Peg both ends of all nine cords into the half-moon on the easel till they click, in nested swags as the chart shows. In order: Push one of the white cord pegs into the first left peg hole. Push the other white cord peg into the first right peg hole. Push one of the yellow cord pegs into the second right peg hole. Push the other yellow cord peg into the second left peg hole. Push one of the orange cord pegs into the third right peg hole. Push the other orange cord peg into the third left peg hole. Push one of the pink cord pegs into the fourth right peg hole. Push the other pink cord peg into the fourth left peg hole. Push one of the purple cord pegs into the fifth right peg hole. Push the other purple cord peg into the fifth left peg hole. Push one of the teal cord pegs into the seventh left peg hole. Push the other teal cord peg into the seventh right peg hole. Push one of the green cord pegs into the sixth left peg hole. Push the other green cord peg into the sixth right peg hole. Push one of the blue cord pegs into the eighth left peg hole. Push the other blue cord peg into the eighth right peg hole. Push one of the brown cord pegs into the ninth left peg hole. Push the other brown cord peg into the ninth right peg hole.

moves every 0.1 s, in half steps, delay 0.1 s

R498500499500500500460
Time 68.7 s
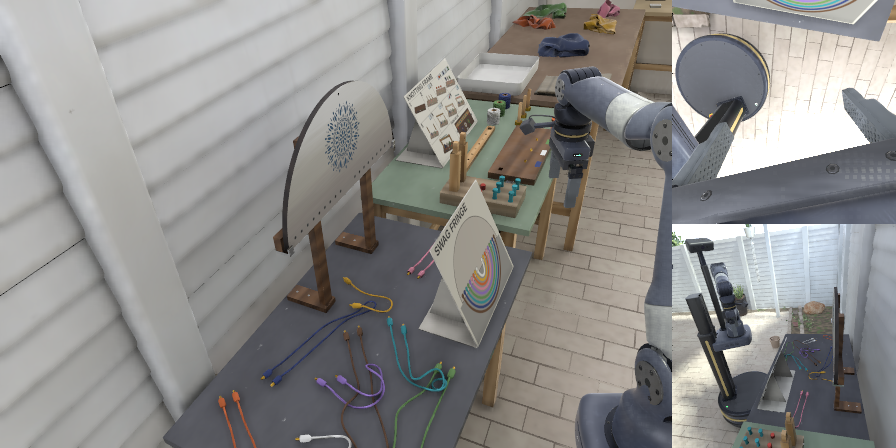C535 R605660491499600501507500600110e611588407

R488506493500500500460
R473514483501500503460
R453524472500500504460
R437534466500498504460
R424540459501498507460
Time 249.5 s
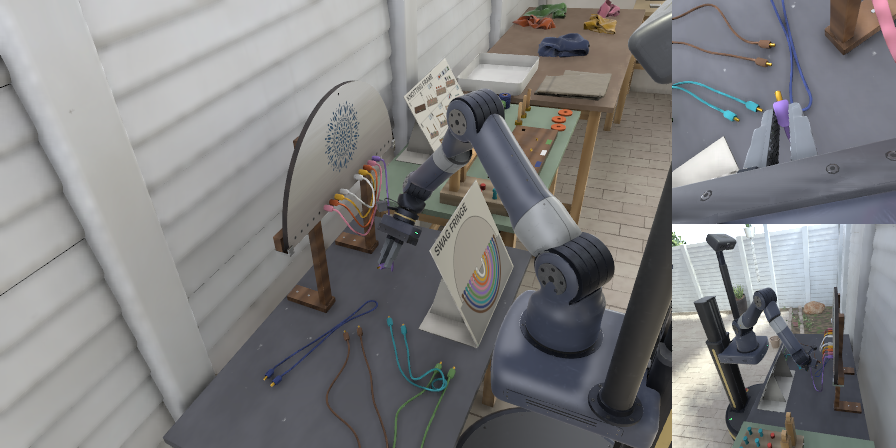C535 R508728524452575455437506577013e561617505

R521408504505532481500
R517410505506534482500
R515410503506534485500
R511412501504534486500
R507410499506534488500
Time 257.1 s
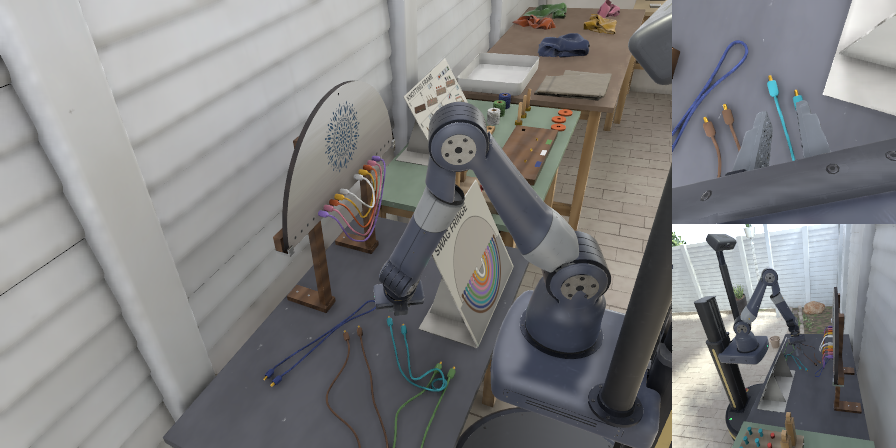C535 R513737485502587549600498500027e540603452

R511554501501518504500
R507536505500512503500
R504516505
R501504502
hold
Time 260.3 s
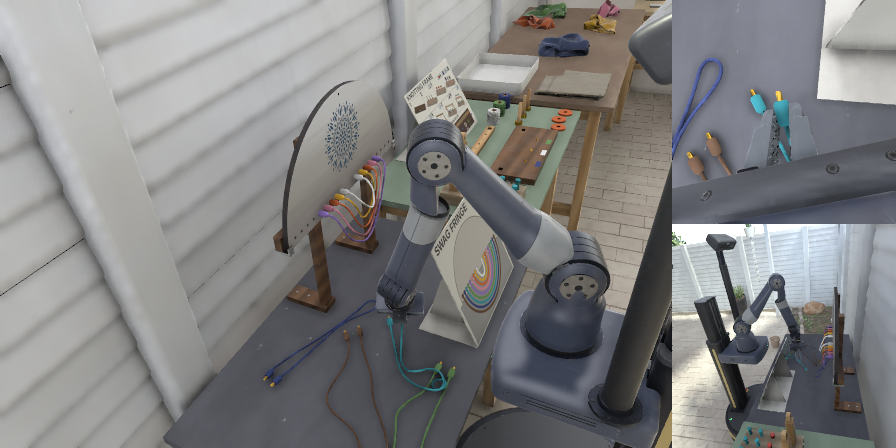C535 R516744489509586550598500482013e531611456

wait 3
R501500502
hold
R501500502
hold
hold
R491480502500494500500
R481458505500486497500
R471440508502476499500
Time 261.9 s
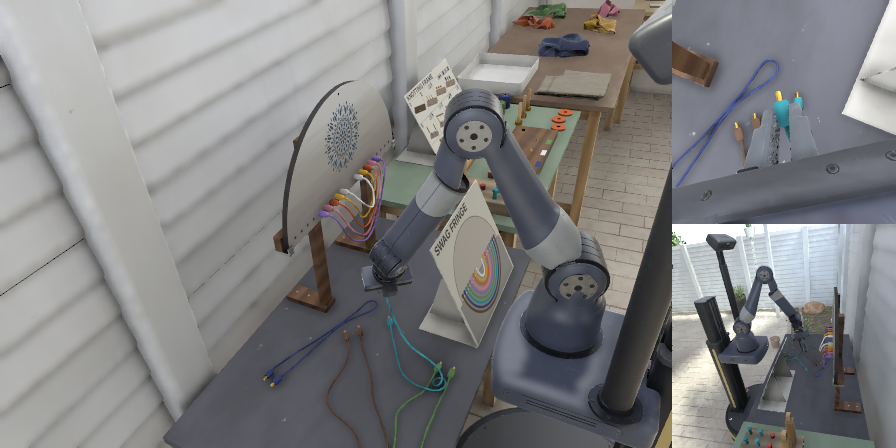C535 R504721492493586551599499517013e547598453

R465424505501462502500
R466424502500462503500
R466424502498462501500
R463426502498462501500
R460426504498462501500
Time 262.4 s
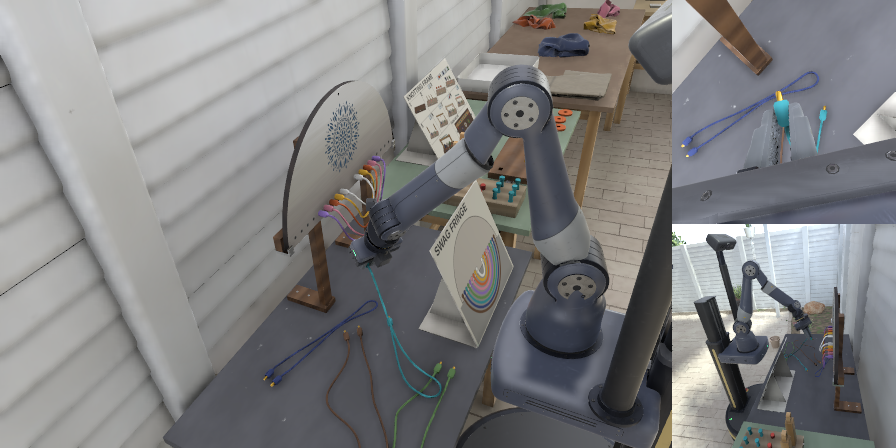C535 R494700493473585545586500550013e564589451

R459426507499462498500
R458426508499462498500
R452426510499462498500
R444440517499464498500
R439460520500468497500
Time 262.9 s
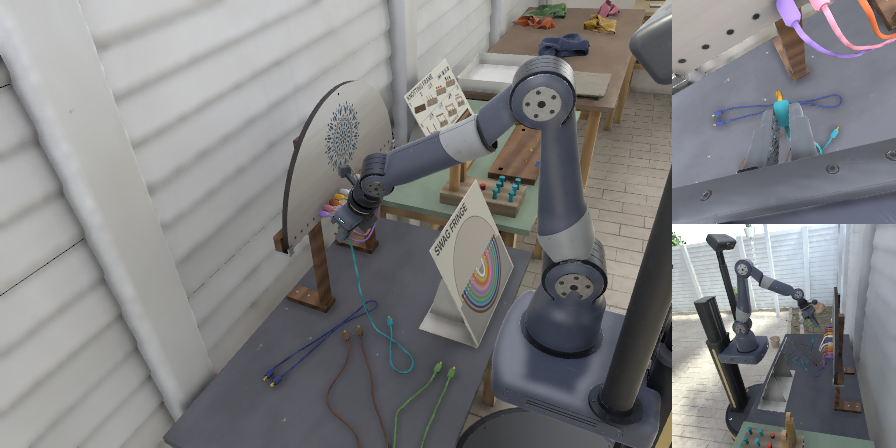C535 R481680495460586532563501577013e573586451

R451484519502476499500
R467500516500486500500
R482504512500492500500
R489504506
R497502503501498502500
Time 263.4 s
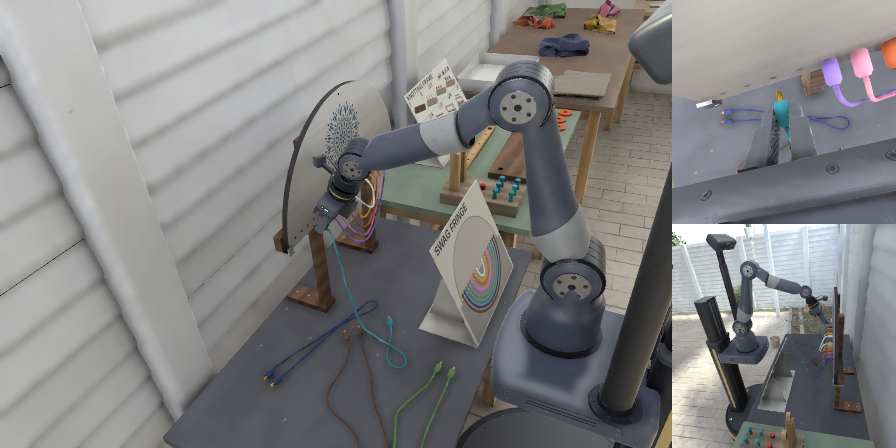C535 R471677500457587525550500587013e566589455

hold
hold
hold
hold
hold
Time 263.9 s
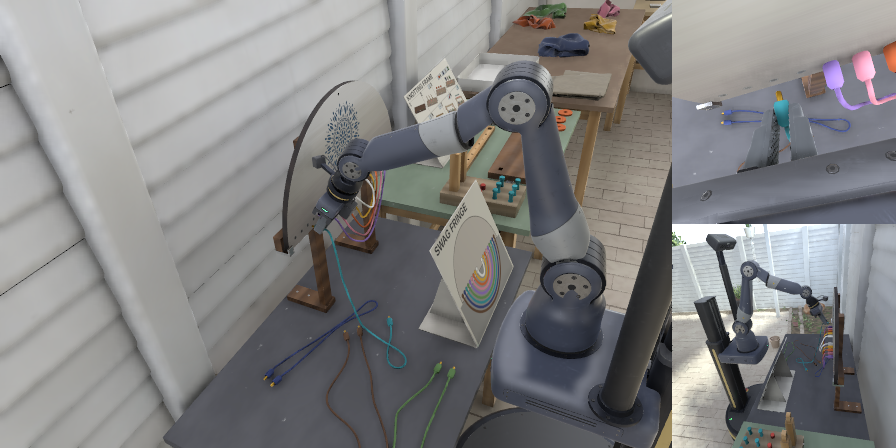C535 R470678500456586525550500587013e566589456

hold
R498498501
R494498502
R493498503
R491498505
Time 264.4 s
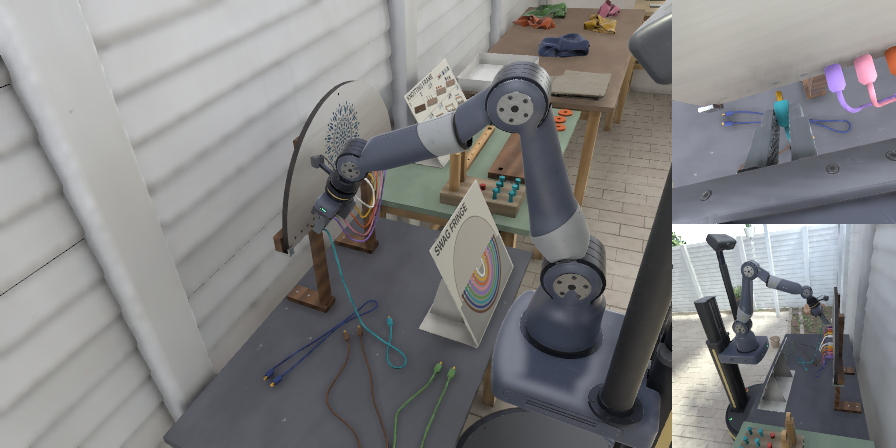C535 R469677500456586525550500587013e565589456

R494498505
R495498504
R495498504
R495498504
R495498504
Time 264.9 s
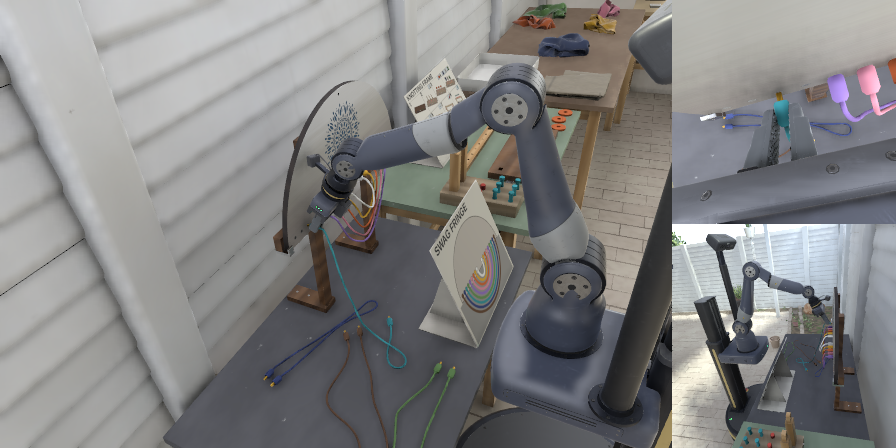C535 R467677501456586525550500587013e563590457

R494498505500500500500
R491498505
R489498506
R488500507
R486500508
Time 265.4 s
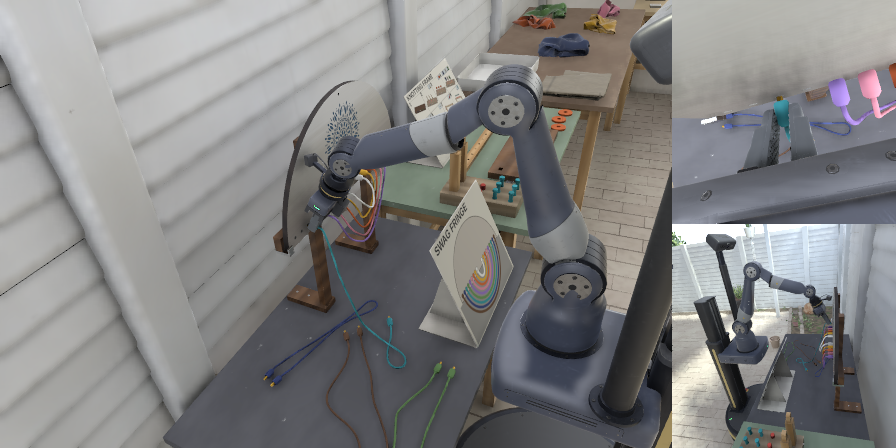C535 R466677502458587525550500587013e562591457

R483500508
R480500511
hold
hold
R489498506
R493498503
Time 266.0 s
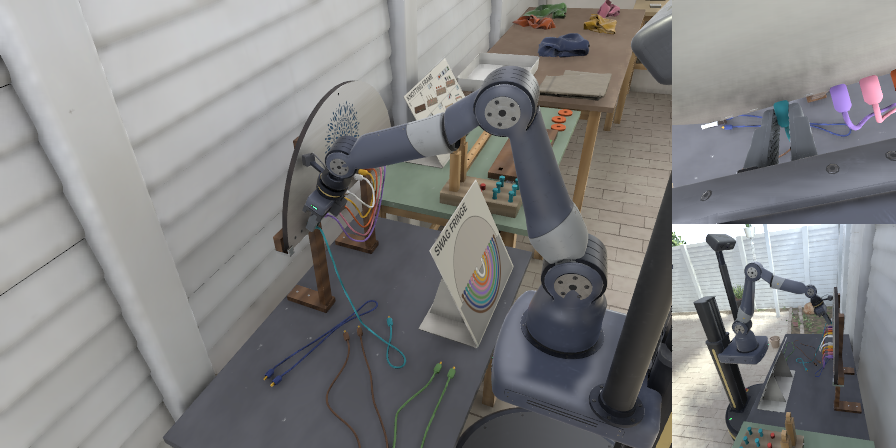C535 R465677503458588524550500587013e561591458

R498498501
R502498499
R503498497
hold
hold
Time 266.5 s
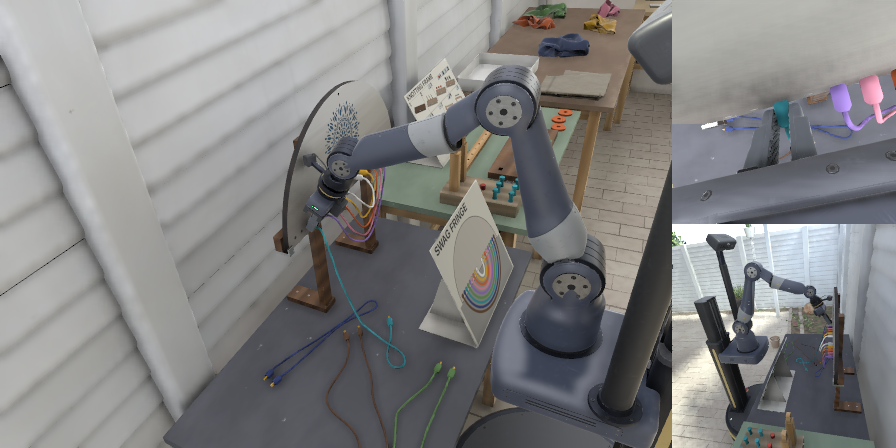C535 R465677503457587525550500587013e562591457

hold
R503498500500500500510
R503498500500500500506
R504498499
R506492498
R512486496500502500500
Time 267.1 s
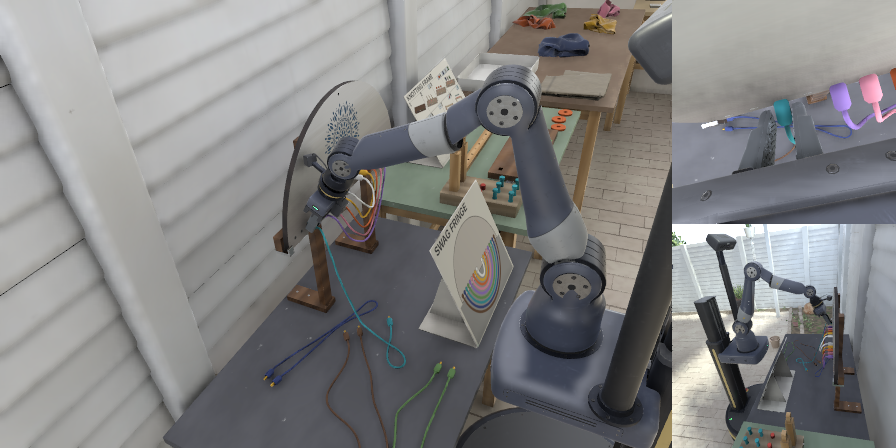C535 R466677502457587525550500587019e562591457

R524478491499508498500
R538476487499514498508
R563490480499520498500
R586514477499528496500
R589542480499534496500
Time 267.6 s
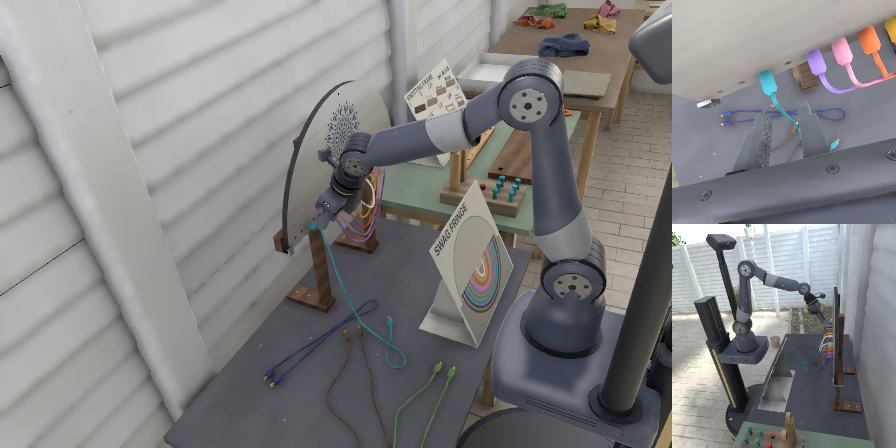C535 R477674498462587529561500580027e569588453

R576566483500536497500
R556582486502536499500
R540590489502536499500
R532594489502538499500
R528594490503538500500
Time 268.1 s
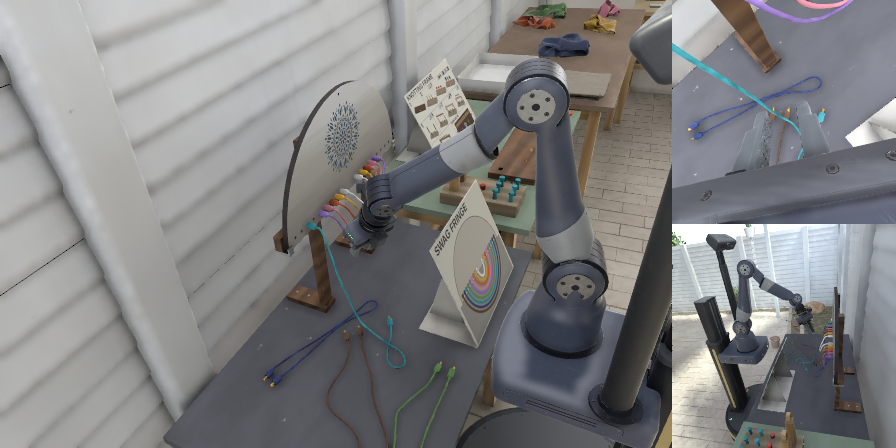C535 R493694494476588541584498555027e570587451

R527592492506538501500
R529592492507538502500
R531592493507536505500
R532596495507536505500
R529598497509536505500
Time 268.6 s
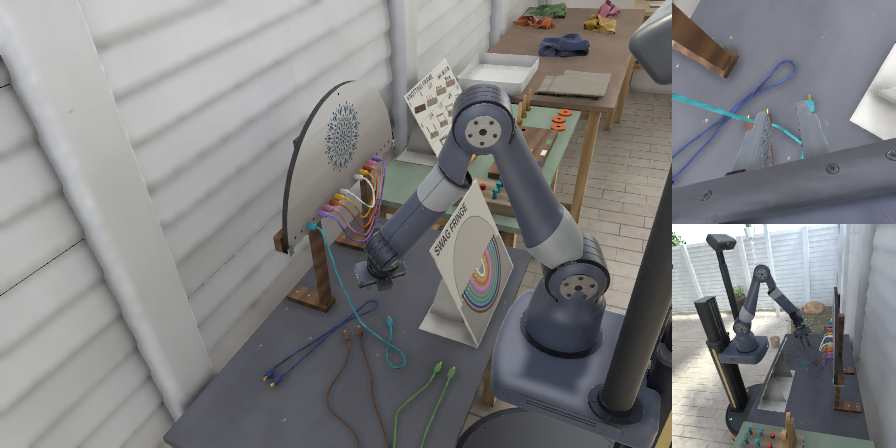C535 R501721492491585552597497523027e550596452

R527598499511534504500
R522586502508528504500
R518572506507522505500
R510552510505516503500
R505534509504510502500
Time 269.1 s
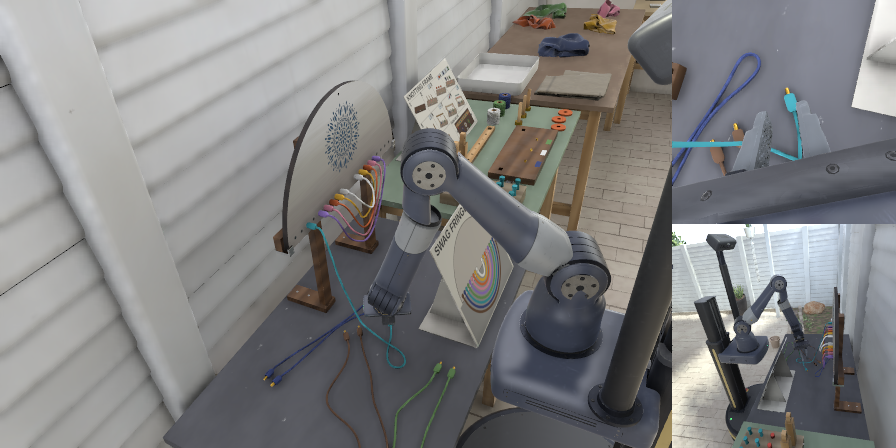C535 R507745492503580559600499496027e528614453

R504516505
hold
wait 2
R501498502
hold
R501496502
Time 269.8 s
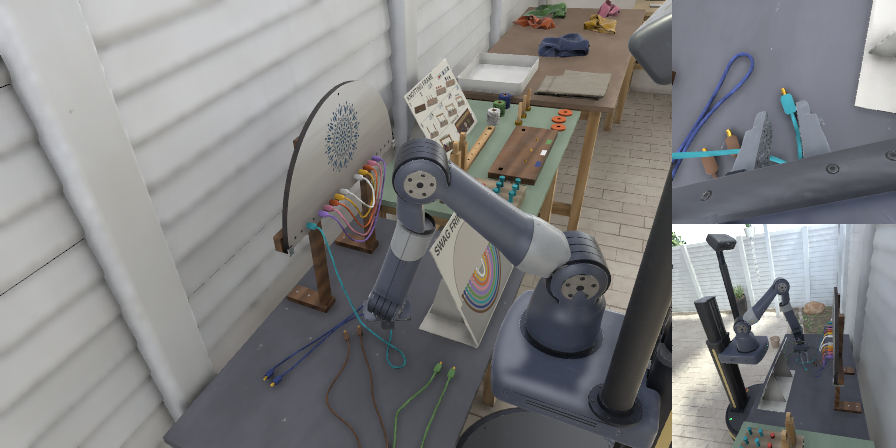C535 R507748493504580560600500493027e524619454

hold
hold
hold
R503512507500504500500
R503526513498506501500
R504536517498508501500
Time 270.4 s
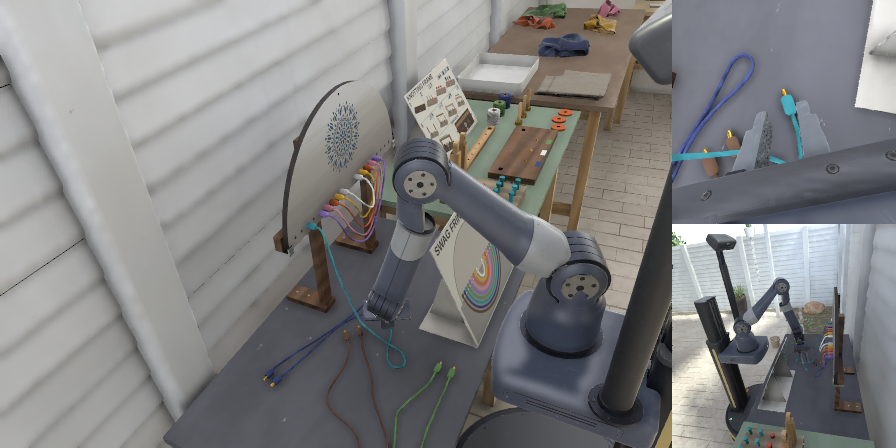C535 R507749494505580560600500492027e524620454

R505538516500510500500
R504536515
R503528510
R502516506
R503506503
